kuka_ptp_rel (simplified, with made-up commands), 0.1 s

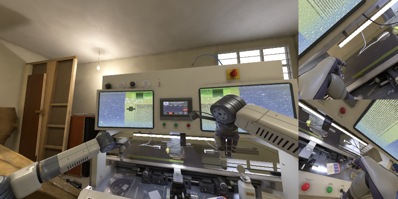R joints 114 6 -72 63 70 -98 53, 625 17 185, 0 0 -100, 100 0 0, 96, tips 15 -12 123, 21 106 124, 4 106 125, -13 107 122, -28 104 102. L joints 133 79 -116 95 57 -50 45, 623 535 103, 48 16 -86, -82 -27 -51, 71, tips 15 12 123, 15 -106 123, 6 -43 75, -10 -40 66, -21 -39 60. Torso joints 467. Base. Camera 124 46 376, 85 52 10, 52 -85 0

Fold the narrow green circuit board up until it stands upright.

R: PTP_REL {A1 -0.03, A2 -0.01, A3 -0.01, A4 -0.08, A5 -0.01, A6 0.05, A7 -0.06}
L: PTP_REL {A1 0.50, A2 1.56, A3 0.96, A4 2.40, A5 -0.20, A6 -1.84, A7 -0.08}
L: GRIP(71.3)
